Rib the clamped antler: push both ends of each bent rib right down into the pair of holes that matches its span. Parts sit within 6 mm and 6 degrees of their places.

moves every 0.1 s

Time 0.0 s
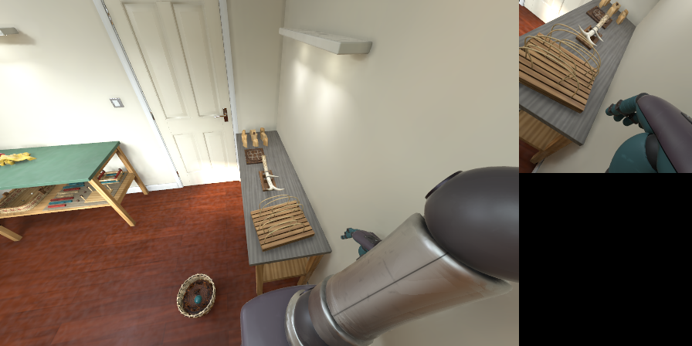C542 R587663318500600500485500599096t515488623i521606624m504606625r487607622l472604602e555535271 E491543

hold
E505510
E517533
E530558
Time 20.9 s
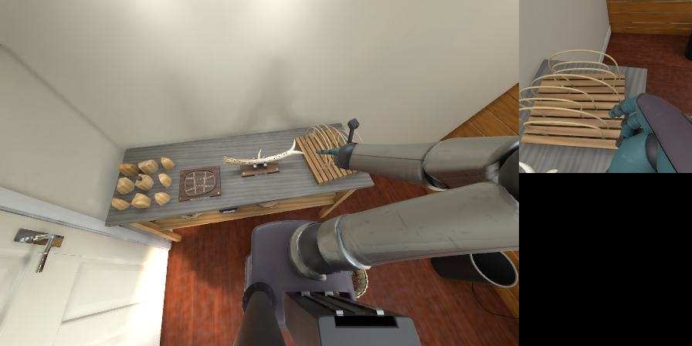C560 R574645357466575557593535509071t515488623i515605624m506543575r490540566l479539560e572533265 E500560

R481475508491503499500e475491495
R479473508489503500500
R476469509486503500500
R474467510485502500500
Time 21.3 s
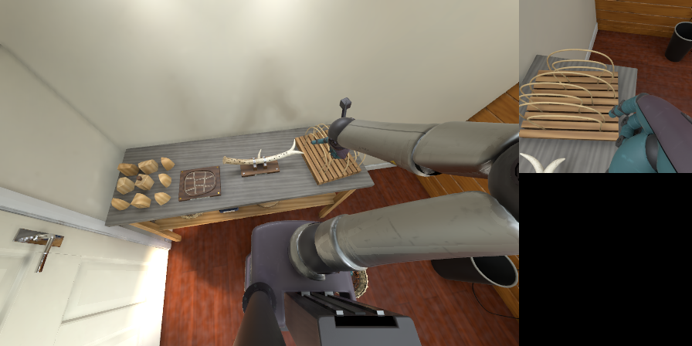C560 R567635360469582547594535501071t515488623i515605624m506543575r490540566l479539560e565530264 E500560

R475471508487502500500
R483481505491501500500
R492490502
hold
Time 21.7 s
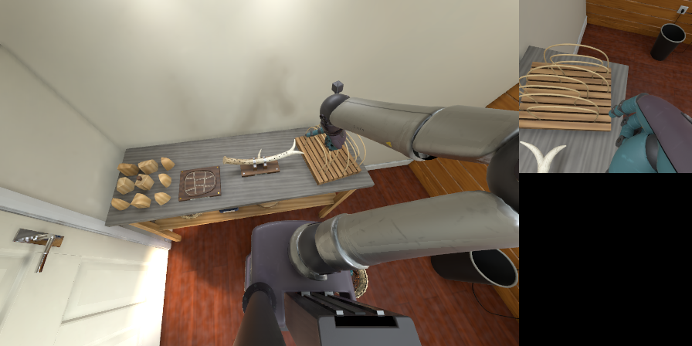C560 R561629361470587539594534496071t515488623i515605624m506543575r490540566l479539560e567531265 E500560

hold
hold
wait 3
R500500498
hold
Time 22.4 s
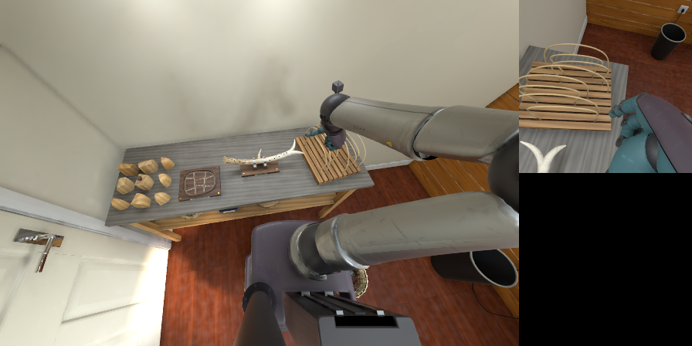C560 R561629361470587539594534496071t515488623i515605624m506543575r490540566l479539560e567531265 E500560

hold
hold
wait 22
R508503507500499499500t500504501i500492501
R517508515500498498500t500512501i500483498
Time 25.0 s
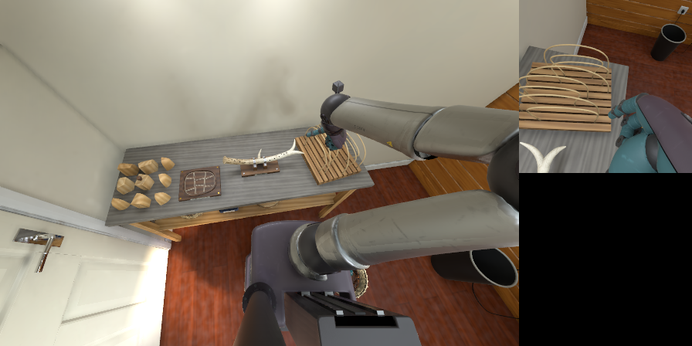C560 R562630363470587539594534497067t515490624i515600625m506543575r490540566l479539560e568531266 E500560

R528514524499496496500t500511501i500484496
R535518530498494494500t500512499i500485487
R538521534498492492500t500510494i501487485
R539523536498491491500t500512487i501489489
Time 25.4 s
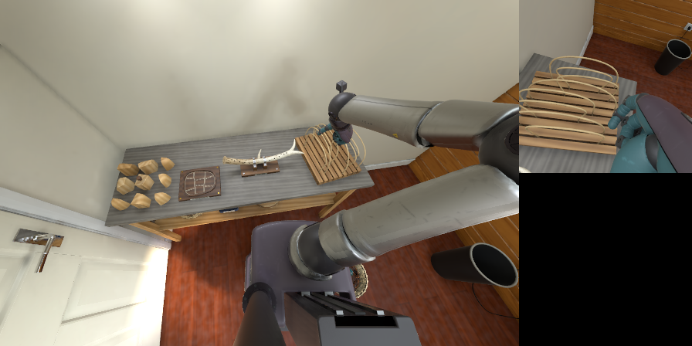C560 R574636373473590535596527503039t515506621i516578610m506543575r490540566l479539560e578537276 E500560

R540523536498491490500t500511484i501490495
R540523536498490490500t501511488i501491499
R540524536499490490500t501512494i501489500
R539525535499490490500t501511498i501495500
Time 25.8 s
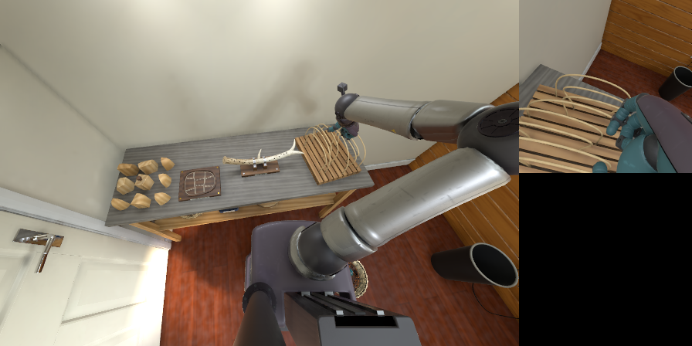C560 R588645386480594529598516515019t517521607i517566608m506543575r490540566l479539560e588546289 E500560

R539527534499491490500t501511499i500496500
R538528533499491490500
R536529531499492491500t500497499i501496498m500500499
R532529527499493493500t500502497i502490495m500500497r500500498l500500498
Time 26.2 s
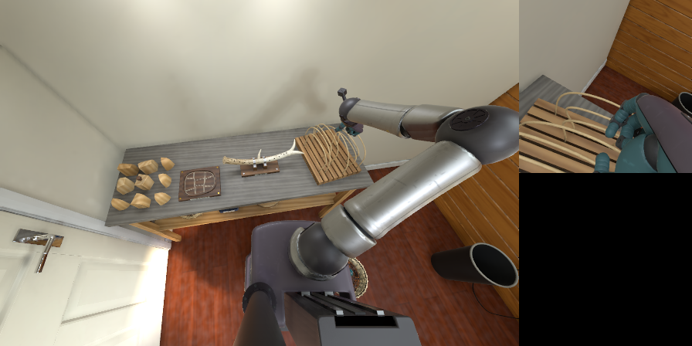C560 R602656397487596525597506525011t517527606i518563607m506543574r490540566l479539559e594557299 E500560

R525525521499495495500t500501500i500499500m500501500r500501500l500499500
R518520515500496496500i499503502m500500501r500500501
R510511508t500500501i499503502r500500501l500500501
Rt500501500i499502500
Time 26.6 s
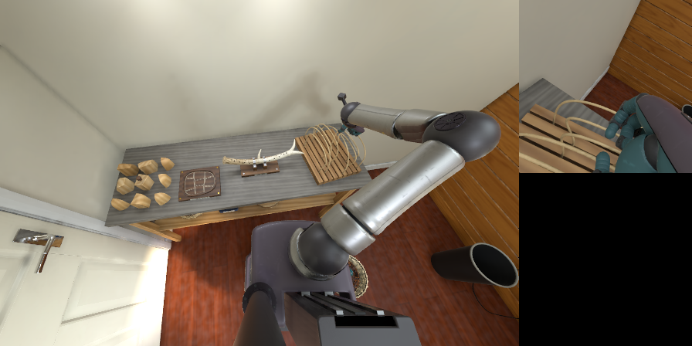C560 R608663402490597524596502530008t517529606i518563608m506543574r490540566l479539559e596564305 E500560

Ri500501500
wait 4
R499499499
hold
hold
R496505500
R493511501
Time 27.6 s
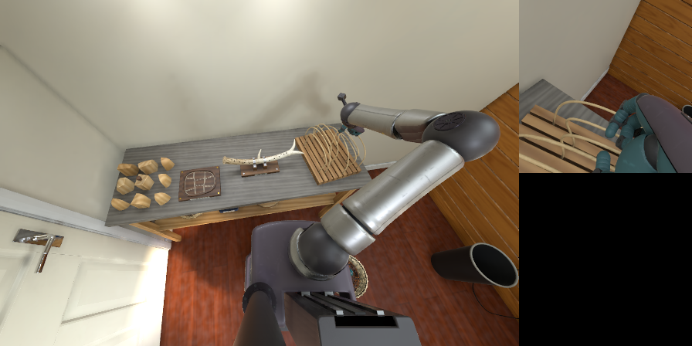C560 R608663403490597524596502529008t517531606i518564608m506543574r490540566l478539559e596565306 E500560

R491517501
R492518500500500501500
R494518499
R496515498
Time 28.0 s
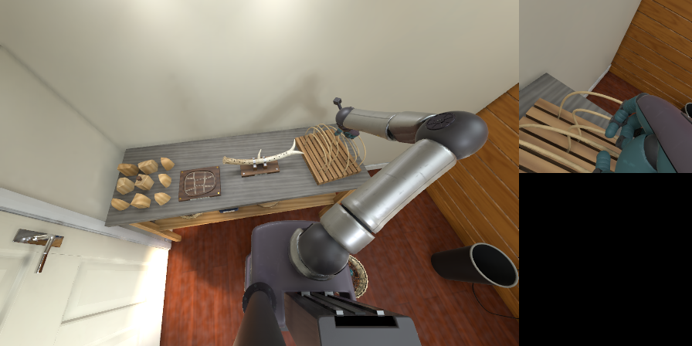C560 R605669403490596524596503529008t517531606i518564608m506543574r490540566l478539559e596568309 E500560

R497510498
hold
hold
hold
Rt500504500i500495500
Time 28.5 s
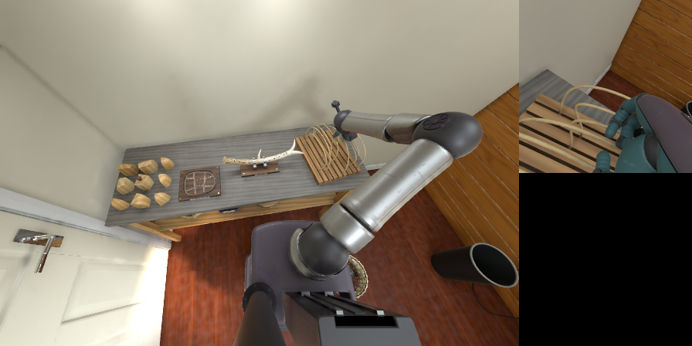C560 R605672403489596524596503529008t517531606i518564608m506543574r490540566l478539559e597569310 E500560

hold
Rt500504500i500495500
Ri501495500
Rt500502500i500495500
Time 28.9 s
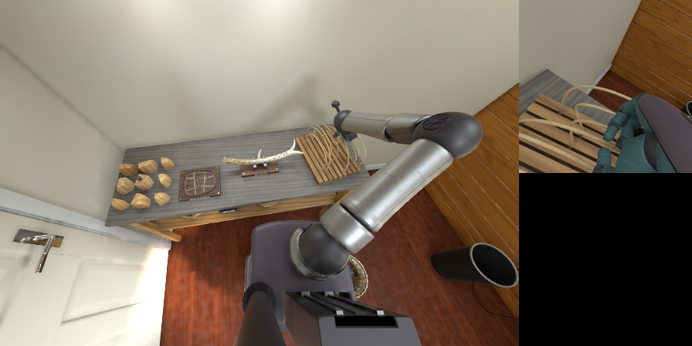C560 R605672403489596524596503529001t517535606i518558608m506543574r490540566l478539559e597569310 E500560

Ri500495500
Rt500502500i500495499
Rt500503500
hold
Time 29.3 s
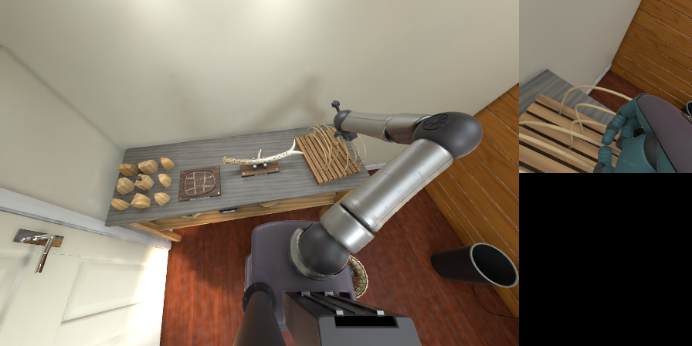C560 R605672403489596524596503529000t517537606i519553608m506543574r490540566l478539559e597569310 E500560

Rt500500499i500499499
Rt501501498i501497498m500500498r500500498l501500498
Rt501502498i501496498m500500497r500500497
R500498499m500500497r500500497l501500497
R500491499t500503499m500500497r500500497e502498496
R500483499m500500497r500500497l500500498
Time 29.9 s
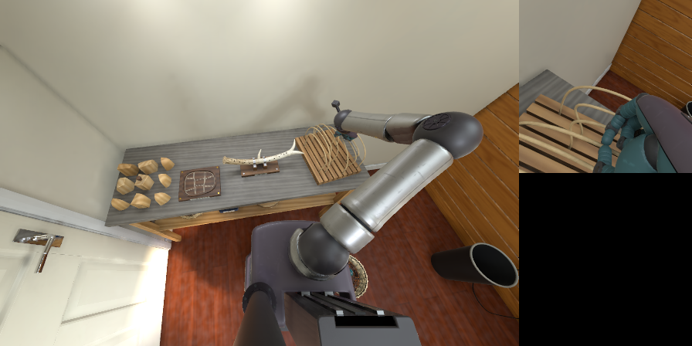C560 R605671403489596524596503529000t518537606i519552607m506543571r490540563l479539557e597569309 E500560

R500476499t500502500i500498500m500500497r500500497l500500498
R500474499r500501498l500501498
R500475499i500498499m500501499
R501478499t500503499i500497499l500501500
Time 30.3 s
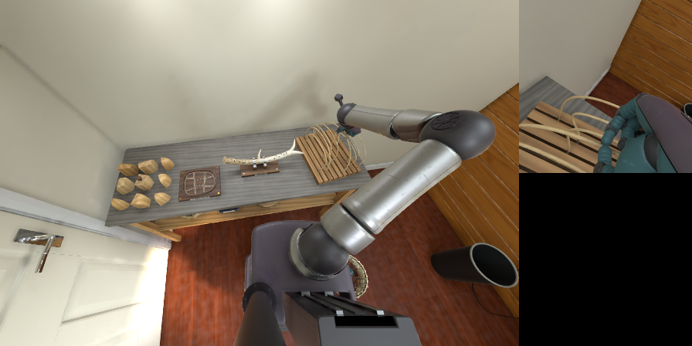C560 R605663403490596524596503529000t517537606i519552608m506543568r490541560l479540554e596565306 E500560

R500485499
hold
hold
hold
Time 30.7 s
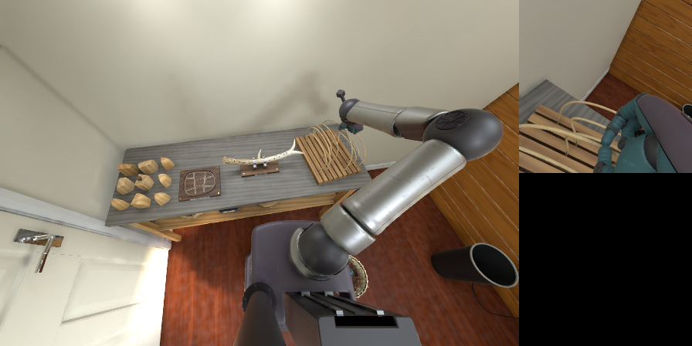C560 R605659403489596524596503529000t517537606i519552609m506544567r490541560l479540555e595563305 E500560

R496489505
R491477511500499500500
R481463516500496499500
R472456515501492499500
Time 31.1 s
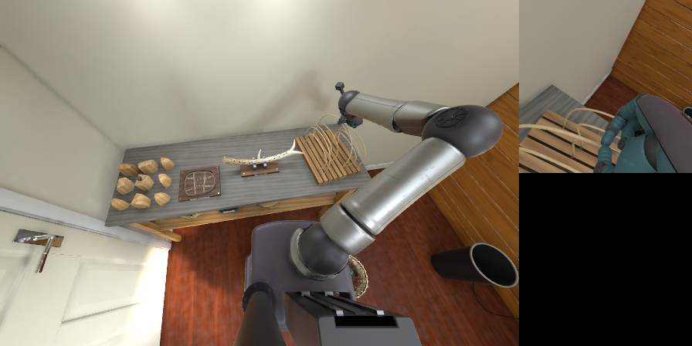C560 R601651407489597524595503532000t517537606i519552609m506544567r490541560l479540555e594561305 E500560

R463454510502488499500
R456455504502484499500
R451460498502481499500
R448463493502479499500e493482481
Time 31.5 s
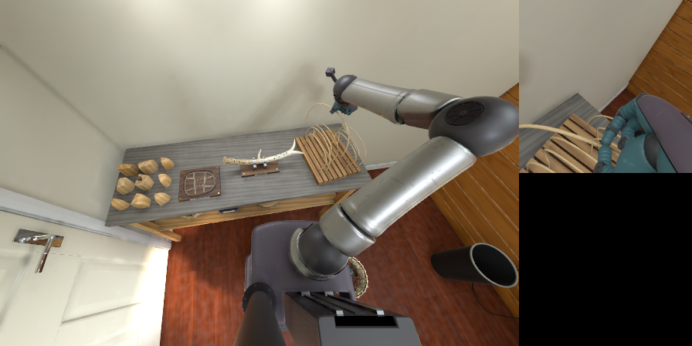C560 R586636409486596524587500550000t517537606i519552609m506544567r490541560l479540555e589554301 E500560

R448468490502479499500
R448470488502478499500
R449474487502478498500
R449477486503478498500
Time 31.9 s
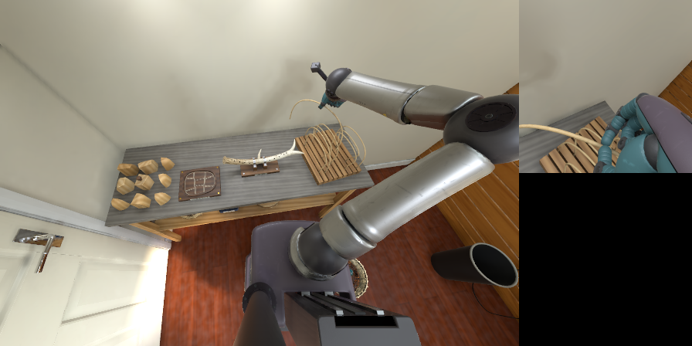C560 R568626405482596522571497571000t517537606i519552609m506544567r490541560l479540555e587548294 E500560

R449481484503478499500
R449483484502478499500
R450485483502478499500
R449487483502478499500
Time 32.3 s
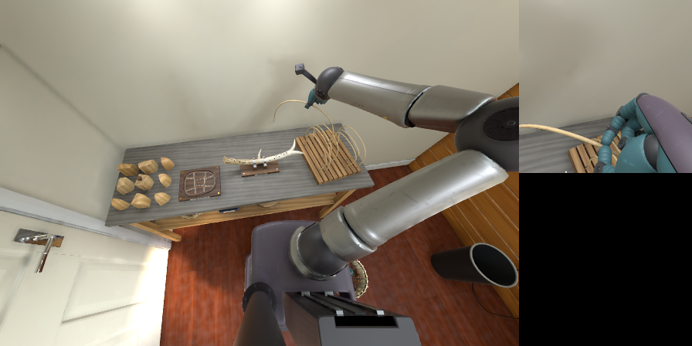C560 R550620400479596519549494587000t517537606i519552609m506544567r490541560l479540555e585545289 E500560

R448490482502478499500
R447493481502478499500
R447497479502478499500
R445501478503478499500
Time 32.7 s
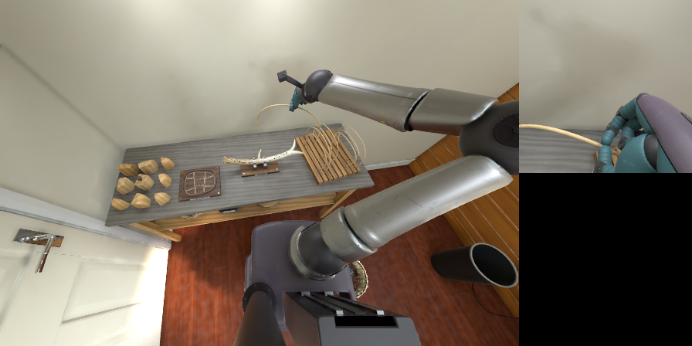C560 R531618393476596515525491596000t517537606i519552609m506544567r490541560l479540555e586545288 E500560

R444508477502478499500
R444514477502478499500
R447524477502480499500
R451532478502482499500
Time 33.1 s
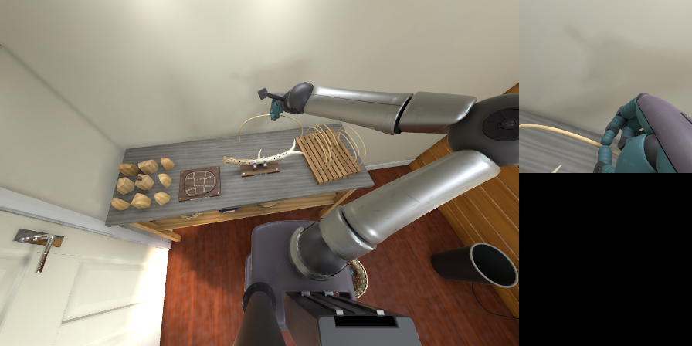C560 R511624386474596511499488599000t517537606i519552609m506544567r490541560l479540555e586546292 E500560

R460540481502486499500
R470543484501489500500
R483539489
R492531493
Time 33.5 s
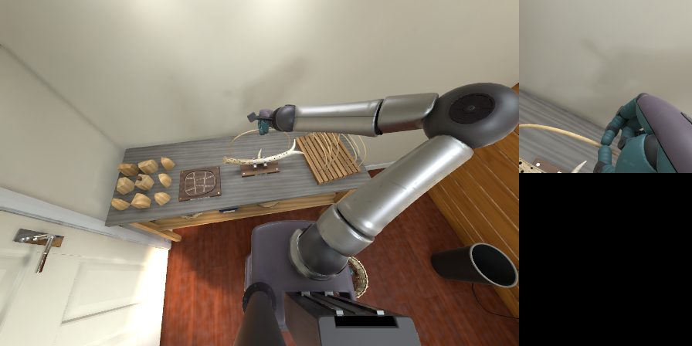C560 R501639381473596509487487598000t517537606i519552609m506544567r490541560l479540555e582548301 E500560

R498518496
Ri501497497m500500501
hold
hold
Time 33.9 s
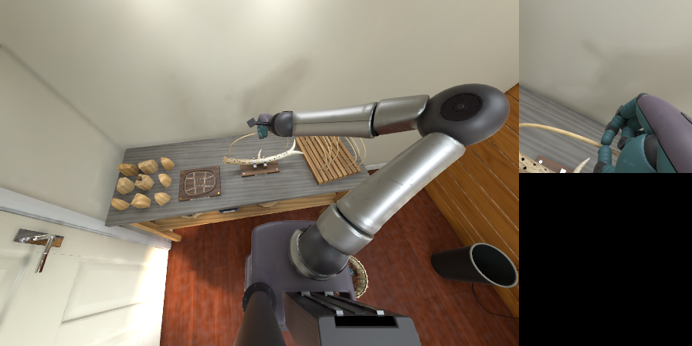C560 R501642380473596509487487598000t517537606i519552608m506544568r490541560l479540555e583551304 E500560

hold
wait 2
R501500499
R502500500
hold
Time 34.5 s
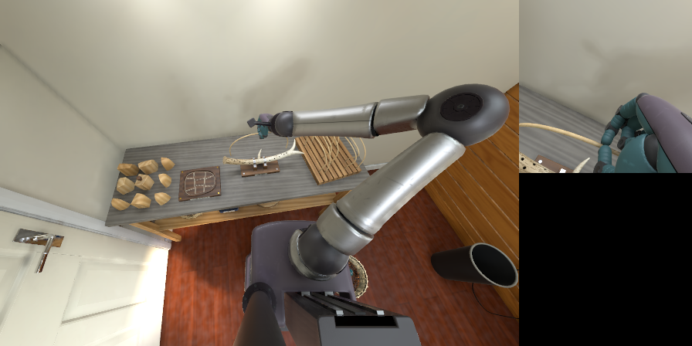C560 R501642380473596509487487598000t517537606i519552608m506544568r490541560l479540555e583551304 E500560

hold
hold
R500502498498500499500e499501503
R499505498496501499500
R499507498494501498500
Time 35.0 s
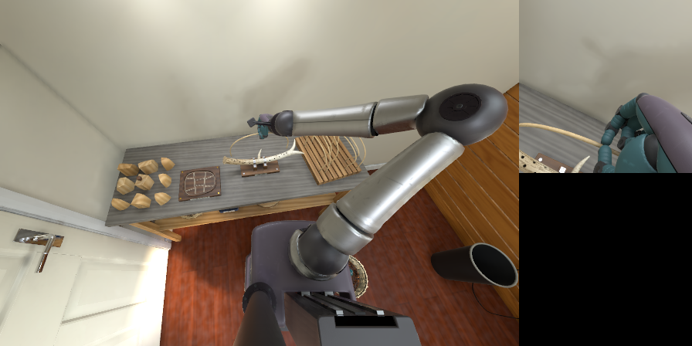C560 R501643380474596507487489599000t517537606i519552608m506544568r490541560l479540555e582551305 E500560

R499506498494502498500
R500504498495501499500
hold
hold
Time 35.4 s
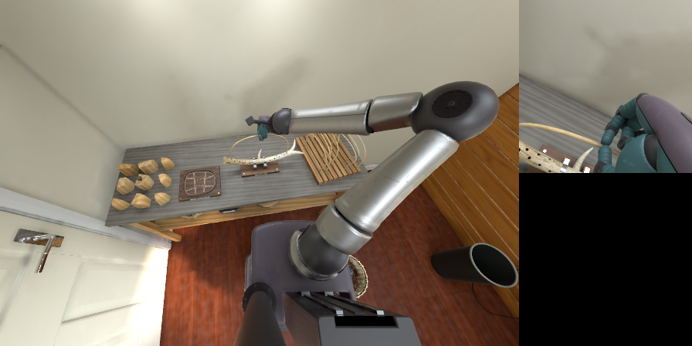C560 R501645380475597502488495599000t517537606i519552608m506544568r490541560l479540555e581551307 E500560

hold
hold
R501501499
R501503499
R500506500
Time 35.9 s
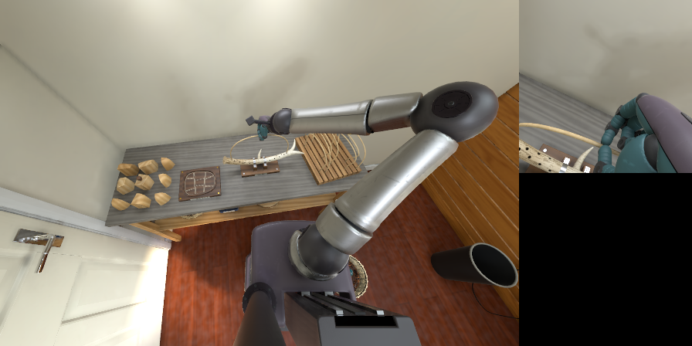C560 R501646380475597501488495599000t517537606i519552608m506544568r490541560l479540555e581552307 E500560

R500507500
R500508500
R501508500
R500508499
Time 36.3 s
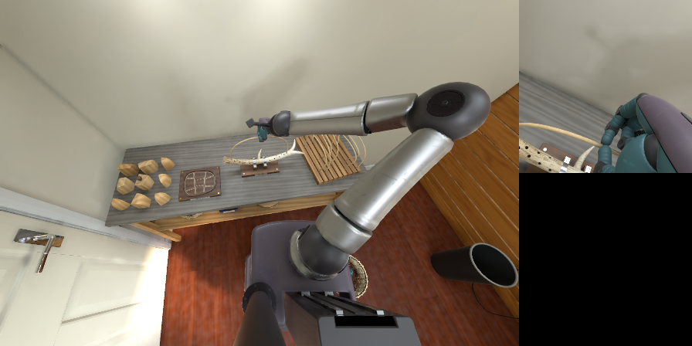C560 R501648380475597501488495599000t517537606i519552608m506544568r490541560l479540555e581553309 E500560

R500507499
R500507499
hold
R500502499
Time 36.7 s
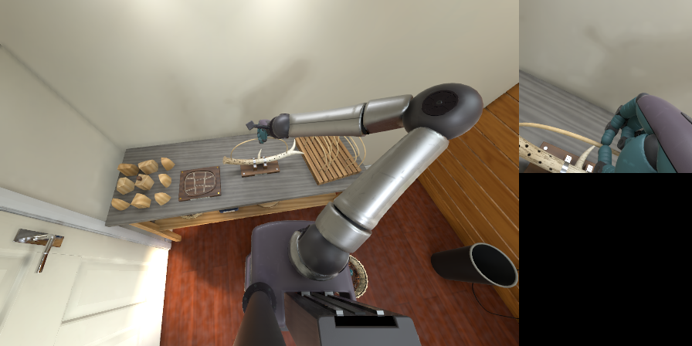C560 R501651380475597501488495599000t517537606i519552608m506544568r490541560l479540555e581555311 E500560

R500500499
R500500499
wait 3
Rt500501499i500498499
Rt500500501i500499500
Rt500498500i500502500
Rt500495501i500505500
Rt500490501i499512500m500500502r500500502l500500501
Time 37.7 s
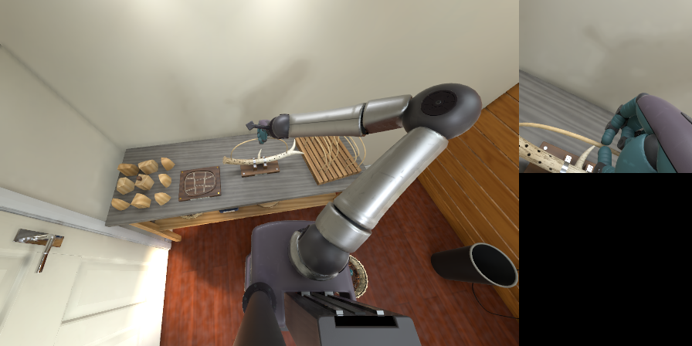C560 R501651380475597501488495599000t517535606i519554608m506544568r490541560l479540555e581555311 E500560

Rt500494500m500500504l500500502
Rt500498500m500500504
Rt500501499i499502500m500500503r500500502l500500502
R503494499501501500500m500500502
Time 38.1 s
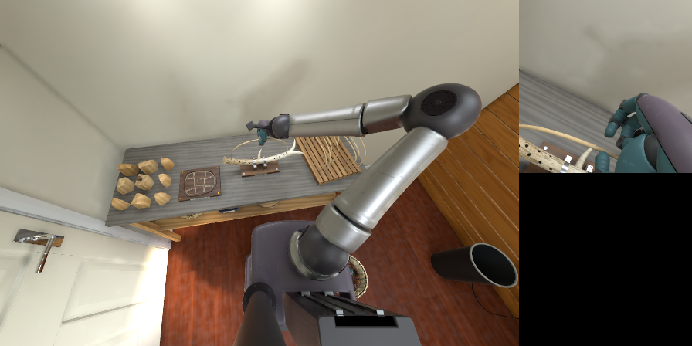C560 R501651380475597501488495599009t517530607i518564608m506544572r490541562l478540557e581555311 E500560

R506484499500502500500r500500502l500500502
R518477501500506500500m500500501r499500502
R533475505500512500500
R546479509500517501500r500500502l500499501
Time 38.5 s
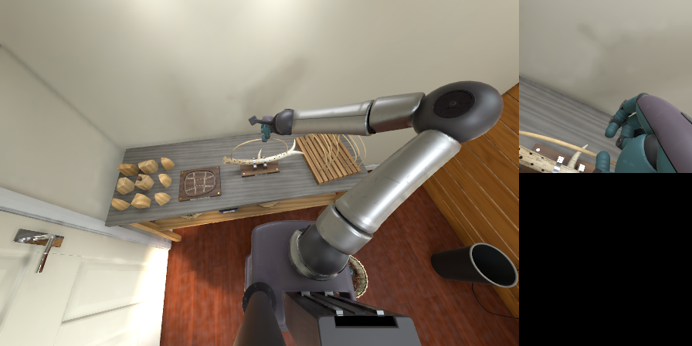C560 R506645381475597503495495600009t517530606i518564608m506544574r490541565l478540558e581550304 E500560

R551484511499520501500r500499501e506489474
R551490511499521501500
R548495510499522501500l501499500
R545498510499522501500
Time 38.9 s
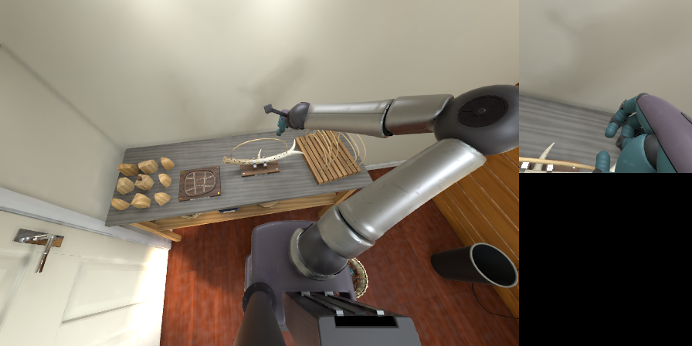C560 R524641385475596509520496598009t517530606i518564608m506544574r490540566l478539559e582546296 E500560

R544501509499522501500
R542504509499522501500
R541506509499522500500
R540507509499522500500
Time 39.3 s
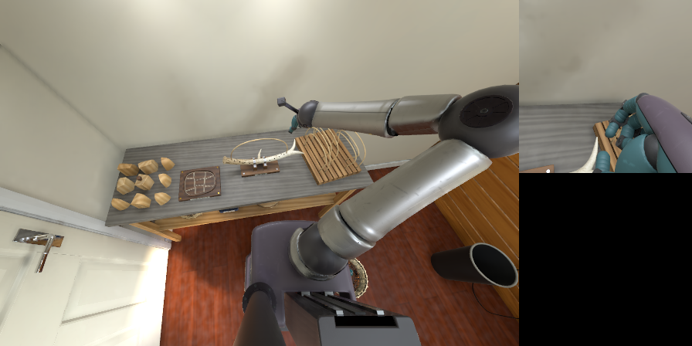C560 R539642389477596514546498589009t517530606i518564608m506544574r490540566l479539559e582545295 E500560

R540508509499522500500e503506507
R540510509499522501500
R539511509499522501500
R539514509499522501500
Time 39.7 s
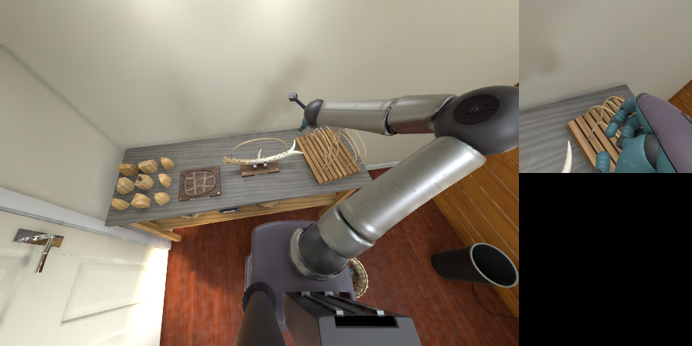C560 R553645393480596518567500574009t517530606i518564608m506544574r490540566l479539559e583547297 E500560

R539516510499522500500
R540519510499522500500
R541521510499522500500
R541524510499521501500
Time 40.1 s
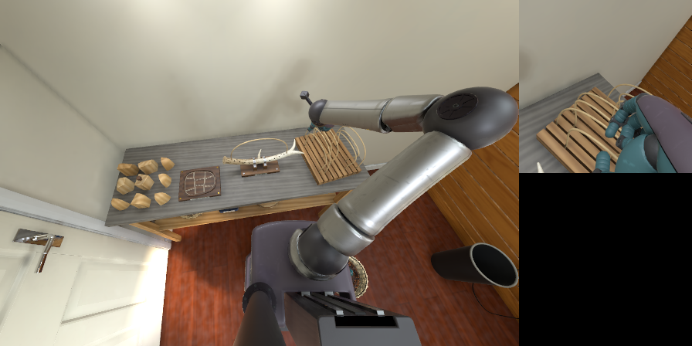C560 R567652397485596521585502553009t517530606i518564608m506544574r490540566l479539559e584552303 E500560

R541528511500520501500e511525522
R536529510500517501500e511525521
R529526507500514500500e509523518
R519518504500509500500
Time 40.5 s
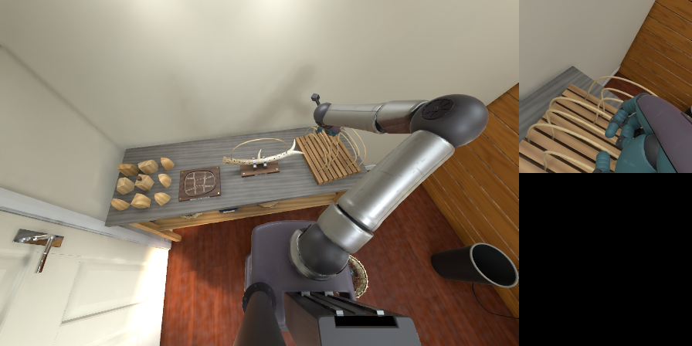C560 R580662401488596524594503533009t517530606i518564608m506544574r490540566l479539559e588560310 E500560

R509509501
hold
R500500499
hold
hold
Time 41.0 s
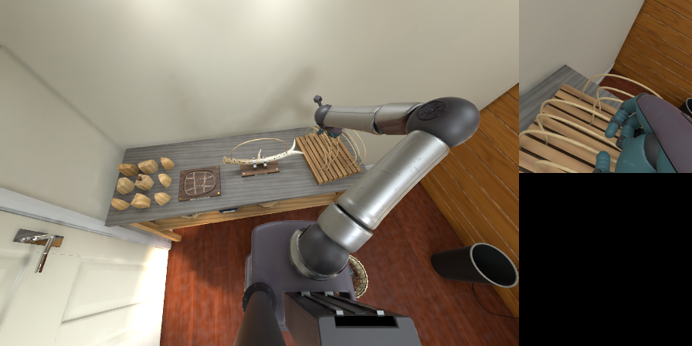C560 R583664401489596524595503530009t517530606i518564608m506544574r490540566l479539559e589562311 E500560

hold
hold
R499499499
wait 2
R499508499
R499517499
R498523499500501500500
